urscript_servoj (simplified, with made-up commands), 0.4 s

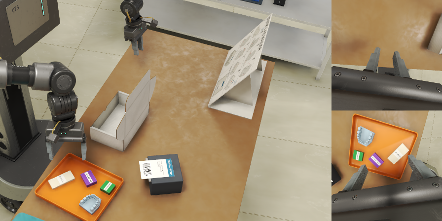R joints 117 39 -125 101 -75 6 31, 550 -377 978, 11 -19 -98, -89 -46 -2, 93. L joints 114 36 -114 125 -70 1 -4, 479 241 972, 17 0 -98, 0 -100 0, 30. Torso joints 714. Base. Camera 1129 -1028 2067, -25 65 -71, 90 43 7
right: servoj([2.0412, 0.6825, -2.1758, 1.7688, -1.3146, 0.1008, 0.5375])
right: rq_move(38)
left: servoj([1.9935, 0.6245, -1.9913, 2.1733, -1.2290, 0.0137, -0.0659])
left: rq_move(185)
set_torso([0.714])
set_base([0.000, 0.000, 0.0000])

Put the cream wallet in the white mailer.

right: servoj([1.9464, 0.5635, -2.2547, 1.6652, -1.3294, 0.1745, 1.0825])
right: rq_move(57)
left: servoj([1.9917, 0.6228, -1.9919, 2.1728, -1.2286, 0.0120, -0.0650])
set_torso([0.715])
